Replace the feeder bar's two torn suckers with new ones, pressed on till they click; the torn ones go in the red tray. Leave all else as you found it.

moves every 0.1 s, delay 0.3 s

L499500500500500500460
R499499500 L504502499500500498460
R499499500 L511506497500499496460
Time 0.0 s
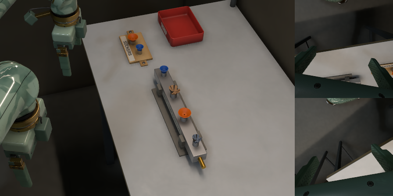C549 R444688370501600500512499599110e418644302 L451700457500600500511500599110e423665520

L522512494500497492478
L532519492499496488500
R500500500 L539523490499496485500
L542524489499495483500
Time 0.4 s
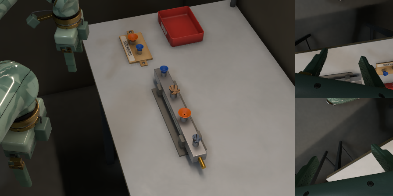C549 R444688370501600500512499599110e418644302 L458704456508600500508500600052e425667519

L543523489500495482500
L542522490500495483500
L535519491499496486500
L525514493499497489500
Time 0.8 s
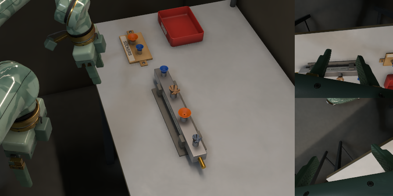C549 R444688370501600500512499599110e419644302 L475714451530595501501499600052e431674517

L515507496499499493500
L506502498
L501500500500500498500
hold
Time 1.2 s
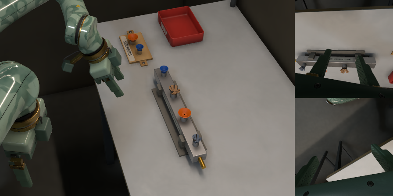C549 R444688370501600500512499599110e419644302 L485719449542591501498500600052e435679514

hold
hold
hold
L499499500
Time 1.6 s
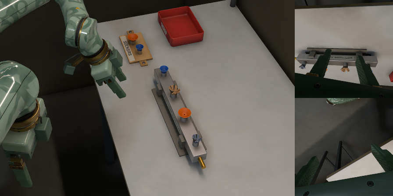C549 R444688370500600500512499599110e419644302 L485719449543590501498500600052e434679514

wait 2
L499499500
B501500500
B504502500
B508504500
B512505500
B515506500
B518508500
B520509500
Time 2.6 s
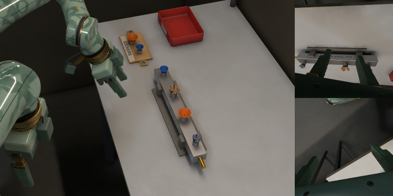C549 R446688371501600501512499599110e422644303 L487719450543590501498500600052e437679515

B522510500
B523510500
B524511500
B524510500
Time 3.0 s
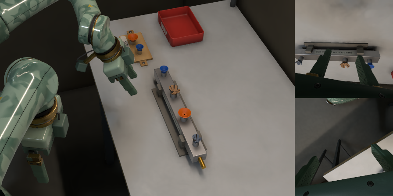C549 R455688374500600500512499599110e430644306 L496719452543590501498500600052e446679518

B523510500
B521509500
B519508500
B516507500
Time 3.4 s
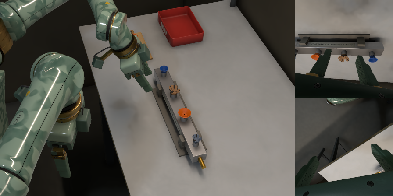C549 R465688376500600500512500599110e440644309 L506719455543590501498500600052e456679521

B512506500
B509504500
hold
hold
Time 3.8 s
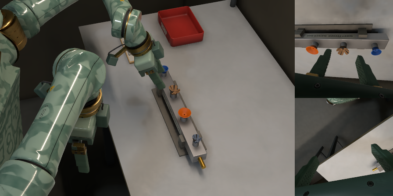C549 R473688379500600500512499599110e448644311 L514719458543590501498500600052e463679523

hold
hold
hold
hold
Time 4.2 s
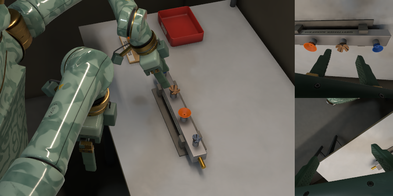C549 R474688379500600501512499599110e449644311 L515719458543590501498500600052e464679523

hold
L504504500
L509511499
L513518498
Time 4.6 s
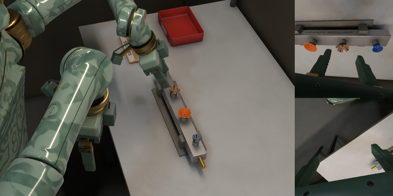C549 R474688379500600500512499599110e449644311 L515719458543590501498500600052e464679523

L515521498
L513520499
L508518500
L504515500
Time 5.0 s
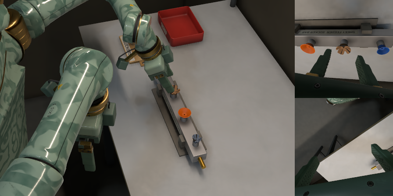C549 R474688379500600500512499599110e449644311 L520726457542591501498500600052e467683521

L502513500
L501507500
hold
hold
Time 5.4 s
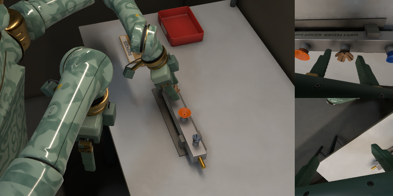C549 R474688379501600500512499599110e449644311 L523733457543590501498500600052e467687521

L499500500500500500460
L500500500500500500460
L500500500500500500465
hold
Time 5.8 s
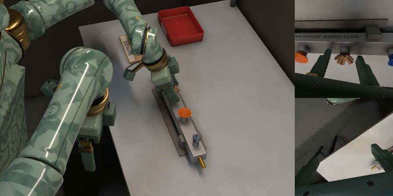C549 R474688379500600500512499599110e449644311 L523733457543590501498500600035e467687521

L500499500
L500495500
L500489500
L500481500
L499474501
L500475509500499500500
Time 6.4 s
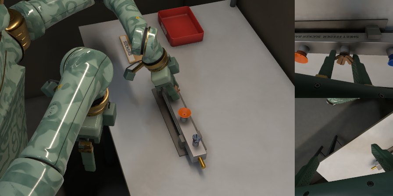C549 R474688379500600500512500599110e449645311 L523731457542591501498500600033e467687521

L503475520500498500500
L505483535500496500500
L505494547500494500500
L506500554500493500500
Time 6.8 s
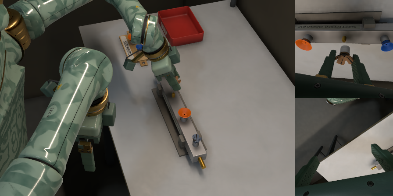C549 R474688379500600501512499599110e449644311 L524722461543590501496500600033e465682523

L507501556501493500500
L507501556501493500500
L506501555500494500500
L506501556500494500500
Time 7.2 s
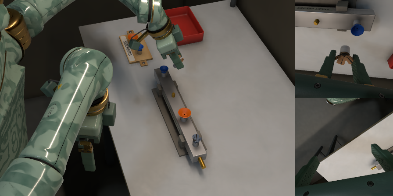C549 R474688379500600501512499599110e449644311 L527721482542591505488500599033e455684531

L506501556501493500500
L507501556501493500500
L507501555501494500500
L506501555501494500500
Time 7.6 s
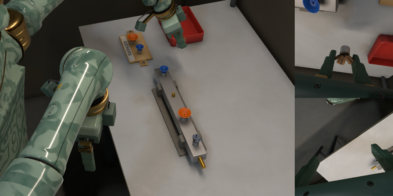C549 R474688379500600501512499599110e449644311 L530722505541591509479500598033e447686537

L506500555500493499500
L506500555500493499500
L506502555501493500500
L506505552501494500500
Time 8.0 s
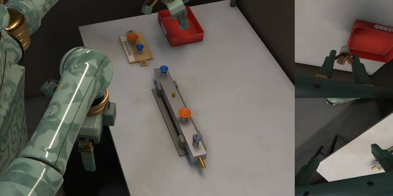C549 R474688379501600501512499599110e449644311 L533722528540591512470500595033e442686539

L506509546501494500500e503498498
L503515530
L501517512
L500513502
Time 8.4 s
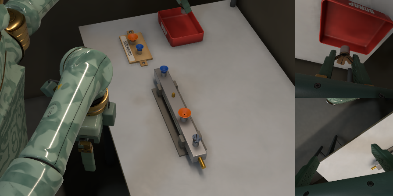C549 R474688379501600500512499599110e449645311 L536726551538591516461500592033e443687539

hold
hold
hold
hold
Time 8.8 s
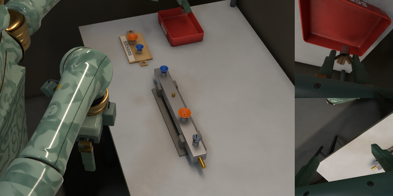C549 R474688379500600500512499599110e449645311 L536730553539591517460500592033e443687539

L501508500
L501518501
L502527501
L502530501
L501526500
L499519500
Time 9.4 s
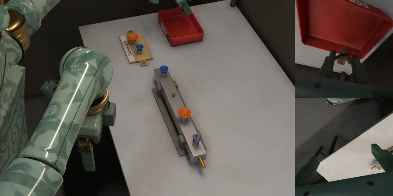C549 R474688379500600500512499599110e449645311 L537737553538591517460500592033e444689539

L499509499
L499503500500500500517
hold
hold
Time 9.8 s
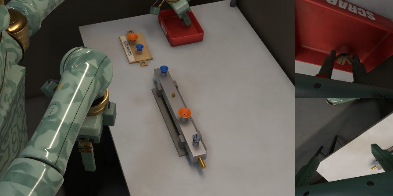C549 R474688379500600500512499599110e449645311 L537745553539591517460500592033e444691538

hold
hold
hold
hold
hold
